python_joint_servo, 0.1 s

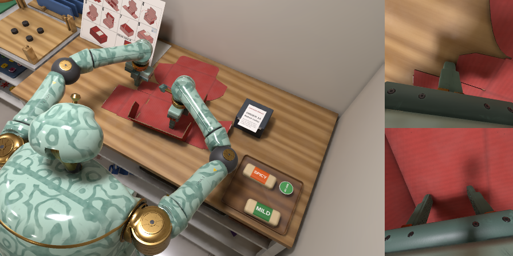R joints 101 20 -74 83 124 -117 7, 595 -57 836, -1 14 -99, 100 7 0, 70. L joints 120 13 -114 52 138 -108 74, 685 189 834, -2 21 -98, 7 -97 -22, 0. Torso joints 148. Base. Camera -15 -395 1821, 51 22 -83, 46 -89 5
right.servo_j([1.755, 0.343, -1.296, 1.444, 2.162, -2.035, 0.119])
right.gripper.move(0.070)
left.servo_j([2.099, 0.226, -1.995, 0.909, 2.401, -1.881, 1.298])
left.gripper.move(0.000)
torso.move(0.148)
base.move(0.000, 0.000, 0.000)

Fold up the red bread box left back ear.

right.servo_j([1.734, 0.344, -1.296, 1.442, 2.141, -2.022, 0.109])
left.servo_j([2.092, 0.199, -1.988, 0.876, 2.408, -1.889, 1.293])
torso.move(0.147)
